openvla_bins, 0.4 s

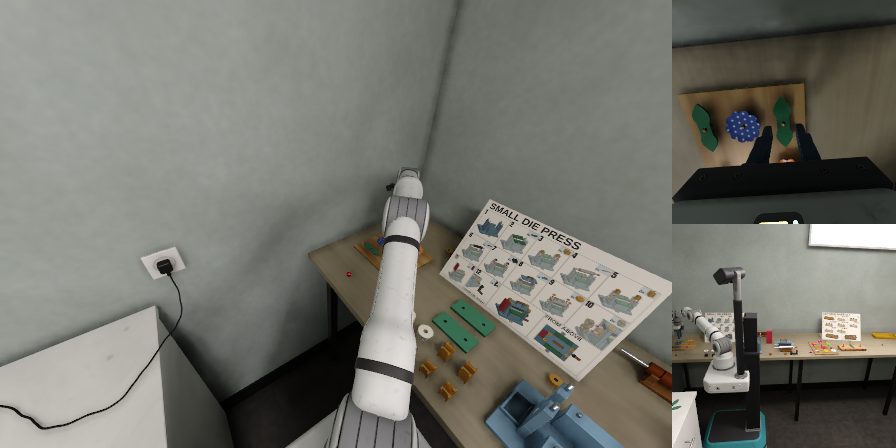R 253 17 1031, -1 81 59, 84 -31 44, 33. Base. Head -32 36. Camera 688, 0 -80 -59

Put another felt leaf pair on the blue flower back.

128 140 135 128 128 128 76 128 128 128 128 128
